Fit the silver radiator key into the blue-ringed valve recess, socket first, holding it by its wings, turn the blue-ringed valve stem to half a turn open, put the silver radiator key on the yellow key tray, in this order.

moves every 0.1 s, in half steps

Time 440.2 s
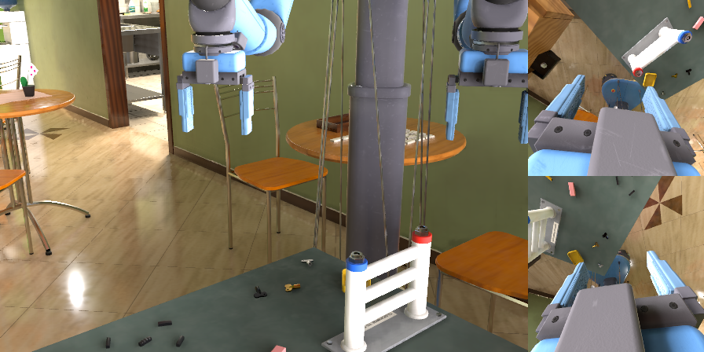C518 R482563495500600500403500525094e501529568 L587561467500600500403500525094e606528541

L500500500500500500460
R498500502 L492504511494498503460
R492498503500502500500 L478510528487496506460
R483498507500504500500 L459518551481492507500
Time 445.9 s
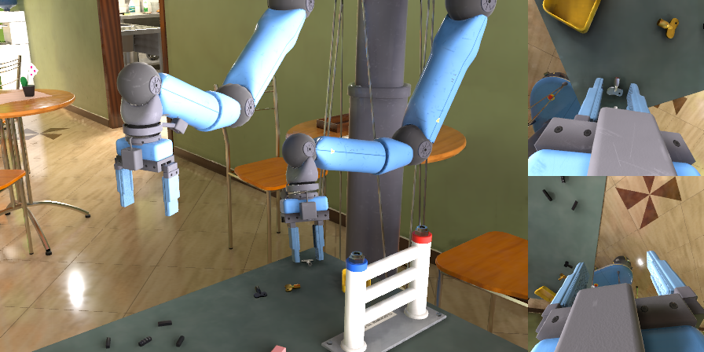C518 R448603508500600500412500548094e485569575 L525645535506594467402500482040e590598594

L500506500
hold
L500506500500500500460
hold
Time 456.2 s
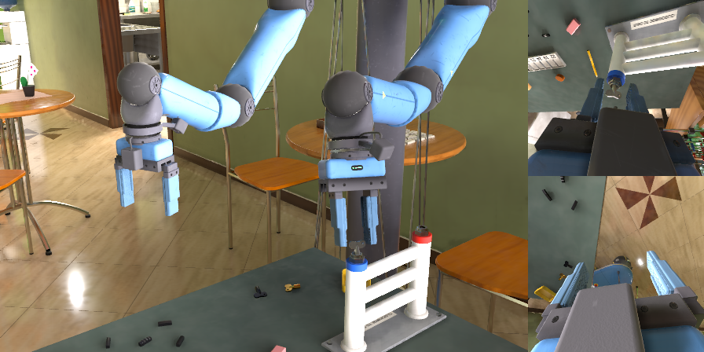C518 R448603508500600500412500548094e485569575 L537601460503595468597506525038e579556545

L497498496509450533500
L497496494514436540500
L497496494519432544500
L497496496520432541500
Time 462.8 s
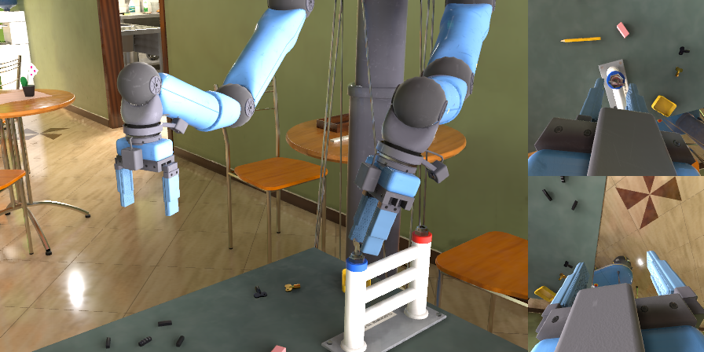C518 R448603508500600500412500548094e485569575 L540601458467594492477500597038e591551536

hold
L500500500500500500462
hold
L500498500
hold
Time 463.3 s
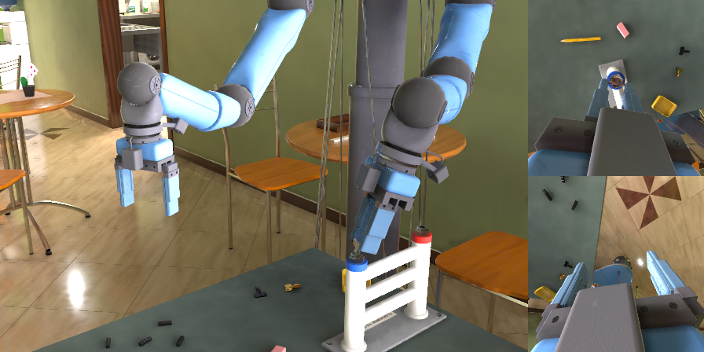C518 R448603508500600500412500548094e485569575 L540601458467594492477500597025e591551536

hold
hold
L500498500498492500500
L498498502498478500500
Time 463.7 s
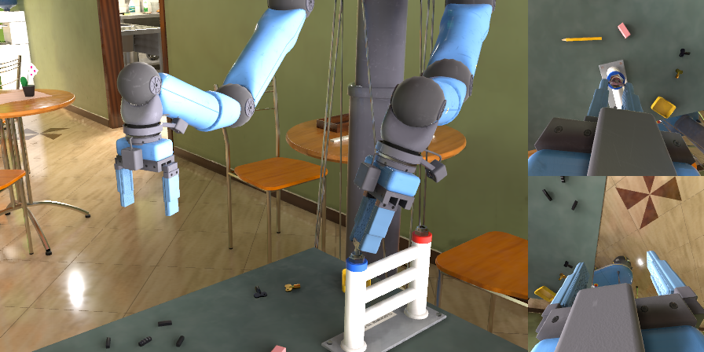C518 R448603508500600500412500548094e485569575 L540601458467594491474500597025e591552536

L498500502500462500500
L498500502500446502500
L496500503500438502500
L496500503500434500500
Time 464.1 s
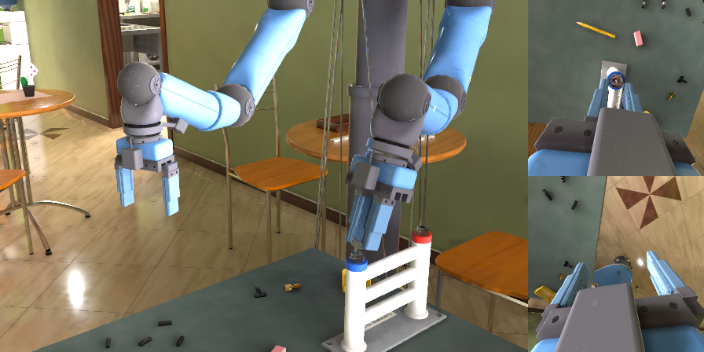C518 R448603508500600500412500548094e485569575 L539601459472594479441500581025e590560542

R500500500 L496500503500434500500
L496500503500434502500
L496500501500434502500
L496500501500434502500
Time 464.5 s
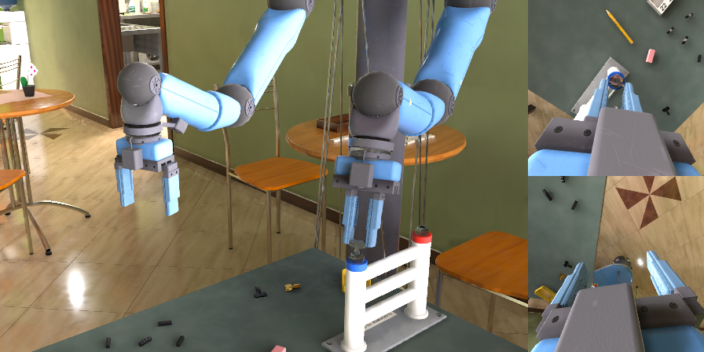C518 R448603508500600500412500548094e485569575 L538601459488594468407500535025e585563546

L496500501500434502500
L496500501500434500500
L498500498500442502500
L498500498500456502500
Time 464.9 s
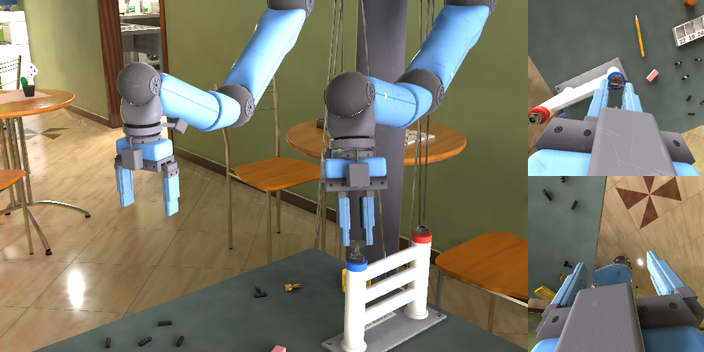C518 R448603508500600500412500548094e485569575 L537601460504594466401500490025e580558546

L500500500500472502500
L500500500500486500500
L502500500500498500500
L502500500500512500500
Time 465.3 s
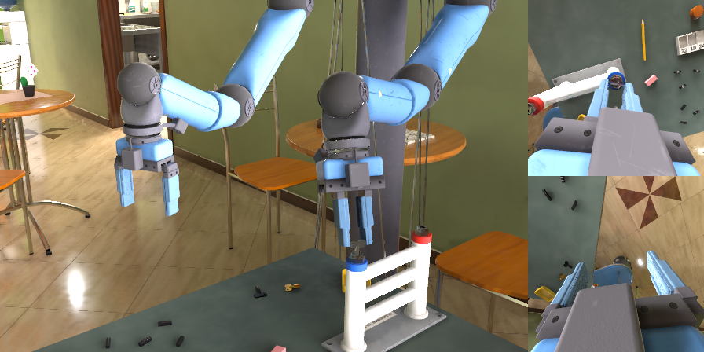C518 R448603508500600500412500548094e485569575 L537601460506594466402500482025e578555545

L502500500500514500500
hold
hold
L502490500
